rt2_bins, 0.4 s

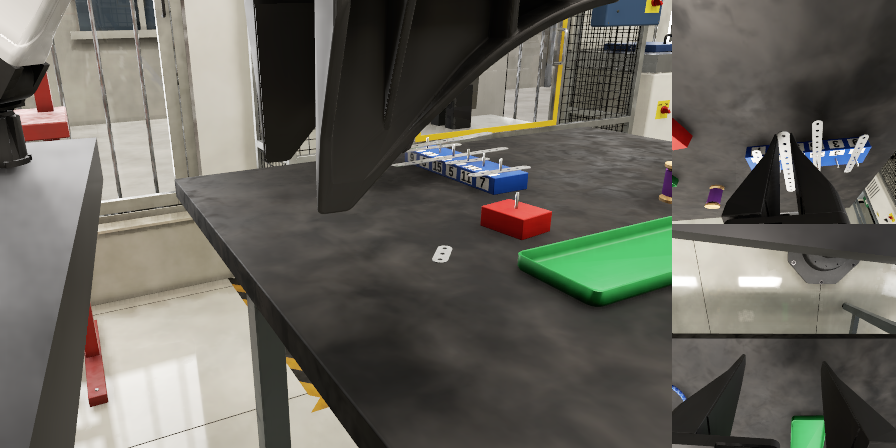R 279 -239 136, 0 2 -100, 0 100 2, 75. L 499 115 60, 38 4 -92, -9 100 1, 12. Camera 216 -453 186, 32 89 -34, 94 -34 -2

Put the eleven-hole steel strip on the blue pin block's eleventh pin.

0 128 128 128 128 128 128 0 160 120 123 127 125 128 232
